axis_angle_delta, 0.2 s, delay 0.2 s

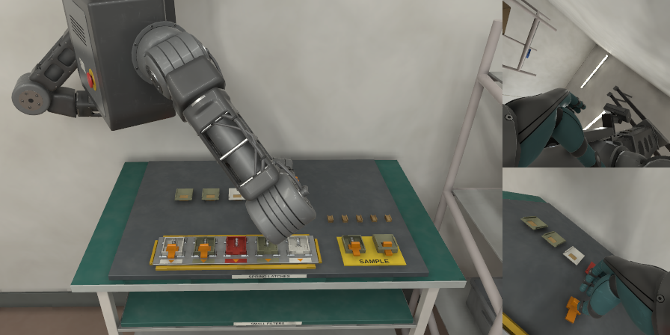R 317 -112 69, -1 0 -100, 38 93 0, 17, tips 15 31 125, 24 63 125, 6 63 125, -10 40 66. L 146 147 518, -40 -20 90, -79 57 -22, 96, tips 15 12 123, 21 -106 124, 4 -106 125, -13 -107 122. Base. Camera -231 -990 873, 42 73 -54, 87 -50 0

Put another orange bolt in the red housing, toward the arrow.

right position: 0.0 -0.1 -0.2; rotation: -0.05 -0.79 -0.61 0.2; gripper: 1.7; thumb: 0.0 0.0 0.0; index: 0.0 0.0 0.0; middle: 0.0 0.1 0.0; ring: 0.0 0.0 0.0
left position: 0.0 0.0 0.0; thumb: 0.0 0.0 0.0; middle: 0.0 0.0 0.0
base: 0.0 0.0 0.0
